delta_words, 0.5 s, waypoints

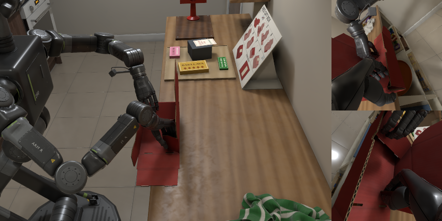R -45 868 990, 27 94 -22, 40 10 91, 0, tips 14 37 124, 17 50 124, 4 48 124, -12 46 120, -26 48 108. L -125 828 1172, 20 98 4, -19 0 98, 50, tips 15 -14 125, 21 -79 125, 4 -79 125, -12 -78 122, -27 -81 109. Base. Camera 1746, -3 58 81, 100 5 0

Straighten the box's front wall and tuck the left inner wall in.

R left 4 down 19 near 3 tipnear 1 tipleft 2t504527488i502487494m500496497r501499499l498501500 L right 45 down 2 near 2 tipnear 1 cw 13 tipright 9 close 1t500500499i499499500m499501500r499499500l500500500 B500500500
